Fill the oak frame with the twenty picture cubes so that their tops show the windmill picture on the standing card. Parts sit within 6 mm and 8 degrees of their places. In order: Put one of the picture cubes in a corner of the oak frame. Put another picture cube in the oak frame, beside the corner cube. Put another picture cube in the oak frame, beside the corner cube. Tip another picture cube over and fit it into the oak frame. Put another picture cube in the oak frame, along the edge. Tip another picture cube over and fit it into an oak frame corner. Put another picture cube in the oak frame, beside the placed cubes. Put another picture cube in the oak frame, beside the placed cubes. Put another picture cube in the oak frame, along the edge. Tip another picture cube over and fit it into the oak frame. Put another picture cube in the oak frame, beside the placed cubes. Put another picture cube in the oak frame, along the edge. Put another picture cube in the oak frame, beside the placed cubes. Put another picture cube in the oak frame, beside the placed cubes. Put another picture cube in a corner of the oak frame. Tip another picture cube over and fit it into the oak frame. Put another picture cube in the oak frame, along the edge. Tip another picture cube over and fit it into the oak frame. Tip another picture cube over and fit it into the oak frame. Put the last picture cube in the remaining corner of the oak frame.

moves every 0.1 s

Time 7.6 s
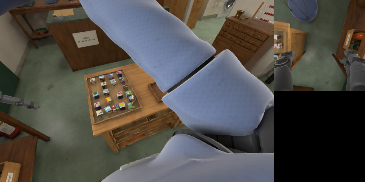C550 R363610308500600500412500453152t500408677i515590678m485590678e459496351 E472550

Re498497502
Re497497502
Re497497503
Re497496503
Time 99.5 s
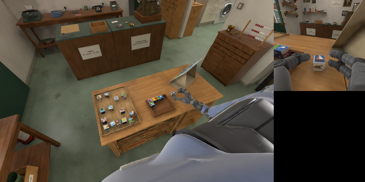C550 R601720428443524579581500558053t500462663i515537664m485537664e665595325 E472550

R498474501487499490500
R498483502482498487500
R498490502479498485500
R499494502480494484500
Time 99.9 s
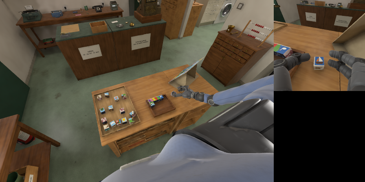C550 R600714430449552569581500559053t500462663i515537664m485537664e671569330 E472550

R500495502481490484500
R500496502482488484500
R499496502484485484500
R499496503485481484500
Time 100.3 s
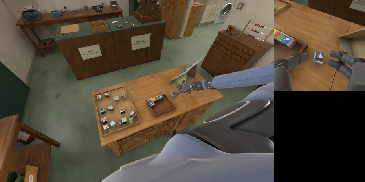C550 R600714430455580541566498575053t500462663i515537664m485537664e671558331 E472550

R499496503486479484500
R498497503488478483500
R498497503490476481500
R496497502491473480500
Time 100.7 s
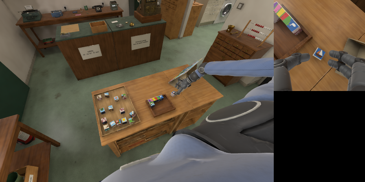C550 R600713431468594514535497594053t500462663i515537664m485537664e667565336 E472550

R495497502492470479500e471534531
R495498502495465478500
R495499502498458478500
R495503501500458483500
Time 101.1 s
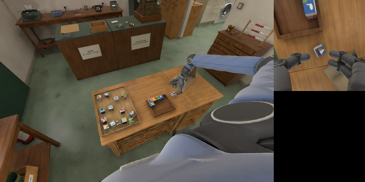C550 R600713431494600500480498598053t500462663i515537664m485537664e657575347 E472550

R498508500501463490500
R498511500501471495500
R499513498500480498500
R499510499500488499500
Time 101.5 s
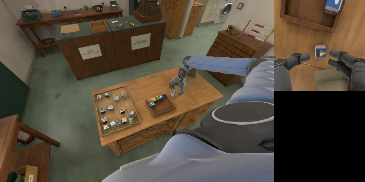C550 R600719431500600500443500582053t500462663i515537664m485537664e653580351 E472550

R499505500
R499502499500499500500
hold
hold
hold
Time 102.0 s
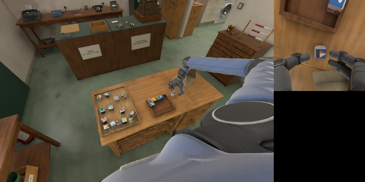C550 R600720431500600500441500581053t500462663i515537664m485537664e652581351 E472550

R497508499500498500500t500504496i500496497m500496497
R495516499t500503498i500498500m500499500
R497514499501499500500t500503497i500497497m500497497
R500507499t500500501i500500501m500500501
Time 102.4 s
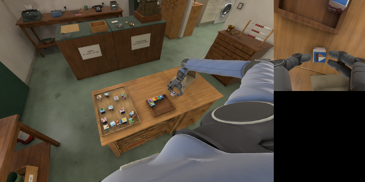C550 R599726432500600500439500579047t500465660i515535662m485535662e650584352 E472550

R500502498t500502499i500498499m500498499
Rt500505498i500496499m500496499
Rt500499500i500501500m500501500
Rt500503498i500497498m500497498
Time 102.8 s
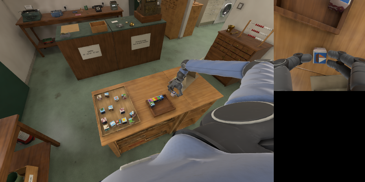C550 R599727432500600500439500579042t500468659i515532661m485532661e650584352 E472550

Rt500505500i500495499m500494499
Ri500491499m500491499
hold
Rt500498500i500499500m500499500
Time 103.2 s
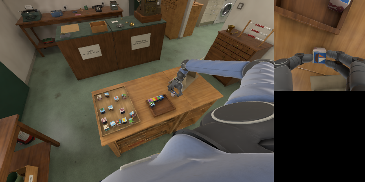C550 R599726432500600500439500579033t500471659i515527661m485527661e650584352 E472550

Rt500501499i500499499m500499499
Rm500499499
Rt500503499i500497499m500497499
hold
R499498499t500503499
R499493499
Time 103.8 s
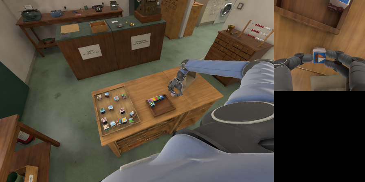C550 R599726432500600500439500579032t500471659i515526660m485526660e650584352 E472550

R499486498500498500500t500504499m500497499
R498474498500493500500i500497499
R496466497500487499500
R493466495500478499500t500505498i500496499m500495499
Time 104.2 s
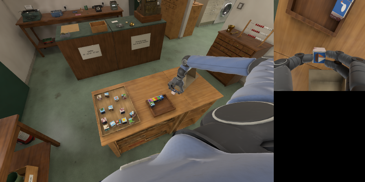C550 R597715431500600501427500569032t500471659i515526660m485526660e653579351 E472550

R489472494499469500500
R487482493499462500500t500507497i500495498m500494498e498491505
R486492493499457500500e496497505
R485496493500455500500e495502505
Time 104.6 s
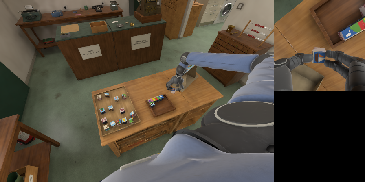C550 R592709429500600500401500515032t500471659i515526660m485525660e653575352 E472550

R486499492500455499500e495502505
R485498492500454500500
R485498492500455500500
R486498492500456500500
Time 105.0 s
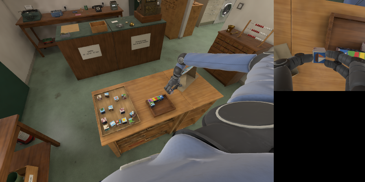C550 R586709425500600500415500447032t500471659i515526660m485525660e652575353 E472550

R485498491500455500500
R485498492500454500500
R486498493500455499500
R486498492500455499500
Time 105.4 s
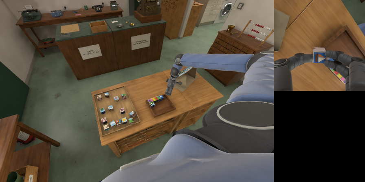C550 R579709423500600500470500405032t500471659i515526660m485525660e651576354 E472550

R485499491500455500500
R487499493500460500500e495500505
R488498494500466500500e495500505
R491500495500475500500e496501504
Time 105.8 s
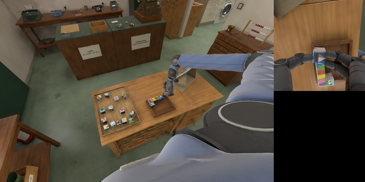C550 R574709420500600500527500404032t500471659i515526660m485525660e649576356 E472550

R495501496500484500500
R498501497500492500500
hold
R500499499500500500500
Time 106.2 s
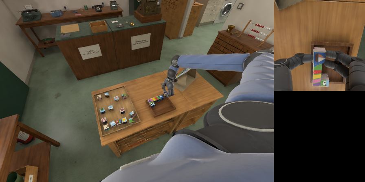C550 R573710419500600500537500407032t500471659i515526660m485525660e648576357 E472550

hold
hold
R500502499500499500500
R501507500499499500500
R501511500
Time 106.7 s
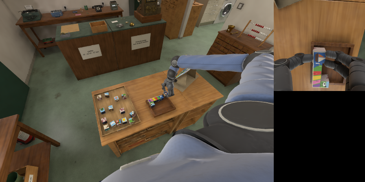C550 R574712420500600499538499407032t500471659i515526660m485525660e647577358 E472550

R500512499
R498509499
R496506499
R497504498
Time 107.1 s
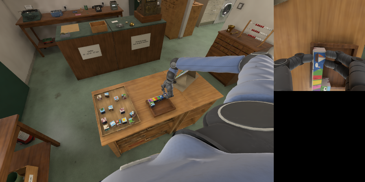C550 R573717420500600499538499407032t500471659i515526660m485525660e646579358 E472550

R499503498
R500505499
R500507499
R500507499
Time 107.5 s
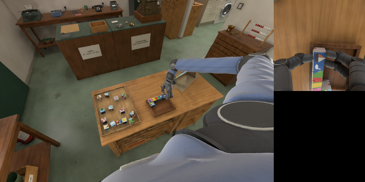C550 R573720420500600499538499407032t500471659i515526660m485525660e645581359 E472550

R499505500
R498502500
hold
hold
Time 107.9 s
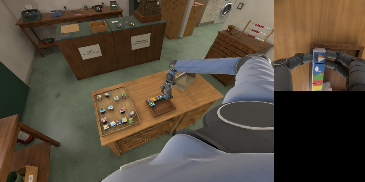C550 R573722420500600499538499407032t500471659i515526660m485525660e644582359 E472550

Rt500504498i500497499m500497499
Rt500500499i500499500m500499500
Rt500498500i500502500m500502500
Rt500497500i500503500m500503500
Rt500495500i500505500m500505500
Rt500495500i500506500m500506500
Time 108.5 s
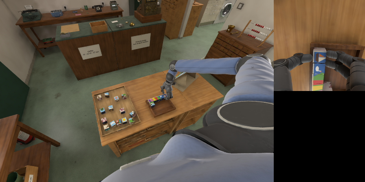C550 R572722420500600499538499407039t500468659i515529660m485529661e644582359 E472550

Rt500497500
hold
hold
hold
R500495499
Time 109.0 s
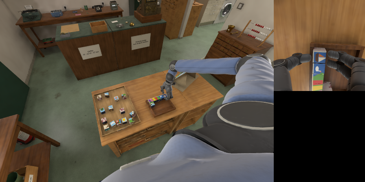C550 R573722420500600499538499407045t500465659i515533660m485533661e644582359 E472550

R500490499
R498484498
R496477498500501500500
R488476499500505500500
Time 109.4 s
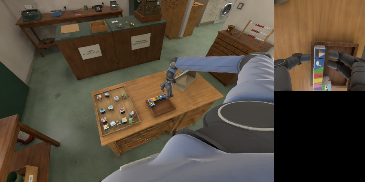C550 R571714420500600499536499407045t500465659i515533660m485533661e646579358 E472550

R476483500500511500500
R462491500500517500500
R450497500500522500500
R440499499500525500500
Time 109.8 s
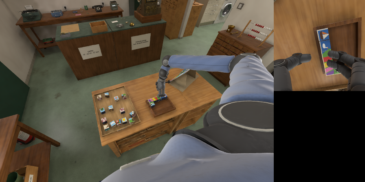C550 R552711421499600499508500400045t500465659i515533660m485533661e638583364 E472550

R437499499500527500500e459520524
R436498499500528500500
R436497500500529500500
R435499499500529499500
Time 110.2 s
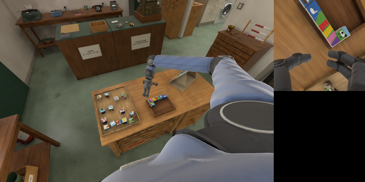C550 R524711421499600500464499407045t500465659i515533660m485533661e620593373 E472550

R435498500500529499500
R434499499500529500500e446504524
R435499499500528500500e444485529
R435499500501528500500e439478529
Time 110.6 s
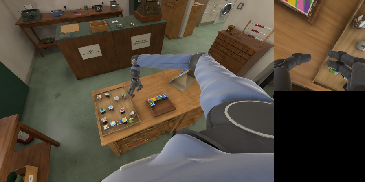C550 R495712421500600500427500431045t500465659i515533660m485533661e596594384 E472550

R437503500501528500500e439490521
R445508500500525500500e447507510
R454513499500520500500
R470512499501514500500
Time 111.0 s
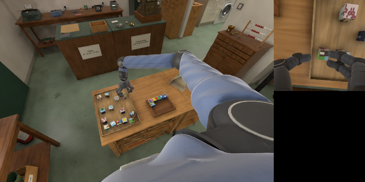C550 R473717421501600500408500460045t500465659i515533660m485533661e572595390 E472550

R483509499501508501500
R493504499501503501500
R497501498500501500500
R498499498
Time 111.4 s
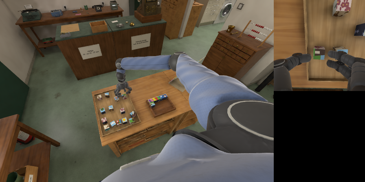C550 R470719421500600500406500465045t500465659i515533660m485533661e567597390 E472550

hold
hold
hold
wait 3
R501498499
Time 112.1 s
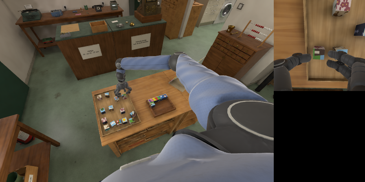C550 R470719421500600500406500465045t500465659i515533660m485533661e567598390 E472550

hold
R500499498
R499499498
R499500499
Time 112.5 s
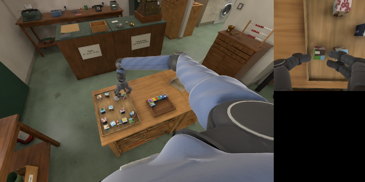C550 R470719421500600500406500465045t500465659i515533660m485533661e567598389 E472550

R500506500
R501513499
R501512499
R500507499
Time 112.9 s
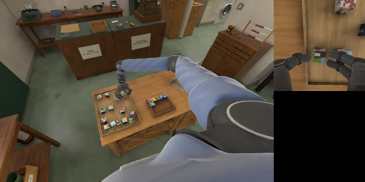C550 R470724421501600499406500465045t500465659i515533660m485533661e566600389 E472550

R500502499
hold
hold
Rt500506500i500491500m500491500
